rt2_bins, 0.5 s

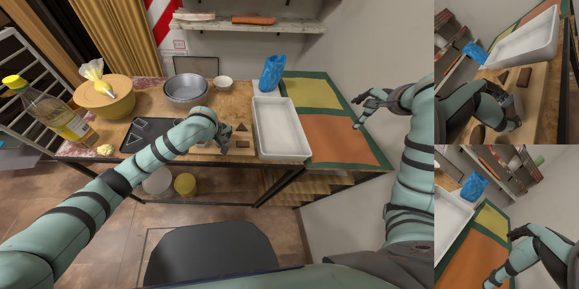R 420 -467 193, 15 -8 -99, 87 -46 17, 81, tips 13 -10 103, 18 89 104, 3 90 105. L 459 -75 43, 0 0 -100, -74 67 0, 37, tips 12 -14 105, 17 -64 106, 3 -64 105. Base. Camera 145 -10 497, 55 -7 -83, -11 -99 1

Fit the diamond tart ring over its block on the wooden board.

0 128 128 128 128 128 128 0 128 128 128 128 128 128 128 128 128 128 128 127 128 128 128 101 128 134 128 128 122 128 128 124 128 128 128 128
